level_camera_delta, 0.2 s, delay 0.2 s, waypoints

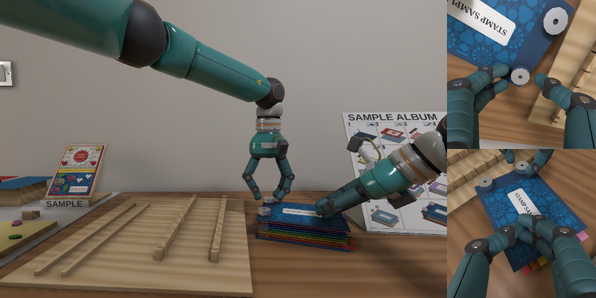R 198 149 416, -54 63 56, 72 -1 70, 0, tips 0 -5 145, 12 4 147, -12 3 145. L 106 145 515, 1 100 0, -99 1 -16, 33, tips 0 25 145, 12 -24 146, -12 -25 147. Base. Head 36 4. Camera 213, 0 8 100, 100 0 0

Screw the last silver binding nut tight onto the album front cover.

R500503499499500500500t500502499i500499499m500499500 L500503500500493500501t500501500i500500501m500500500 B500500500
